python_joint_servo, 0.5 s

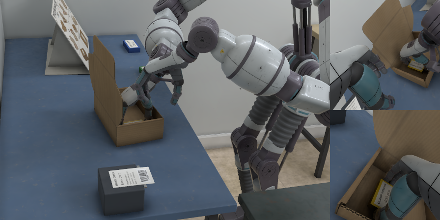R joints 63 12 -80 89 17 -76 71, 657 171 27, -1 0 -100, 99 12 -1, 71, tips 22 9 153, 30 100 154, 6 100 155. L joints 28 45 -8 116 54 -80 -2, 615 326 208, -1 0 -100, -88 47 1, 62, tips 21 -17 153, 30 -99 155, 6 -99 154. Torso joints 543. Base. Camera 1015 1541 877, -28 -83 -49, -95 29 6
right.servo_j([1.101, 0.217, -1.398, 1.559, 0.298, -1.323, 1.243])
right.gripper.move(0.071)
right.move_thumb(0.022, 0.009, 0.153)
right.move_index(0.030, 0.100, 0.154)
right.move_middle(0.006, 0.100, 0.155)
left.servo_j([0.482, 0.793, -0.133, 2.017, 0.945, -1.392, -0.031])
left.gripper.move(0.062)
left.move_thumb(0.021, -0.017, 0.153)
left.move_index(0.030, -0.099, 0.155)
left.move_middle(0.006, -0.099, 0.154)
torso.move(0.543)
base.move(0.000, 0.000, 0.000)

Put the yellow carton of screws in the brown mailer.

right.servo_j([1.122, 0.223, -1.373, 1.603, 0.323, -1.371, 1.226])
right.gripper.move(0.091)
right.move_thumb(0.021, -0.001, 0.153)
right.move_index(0.030, 0.114, 0.154)
right.move_middle(0.006, 0.113, 0.155)
left.move_thumb(0.021, -0.016, 0.153)
left.move_index(0.030, -0.100, 0.155)
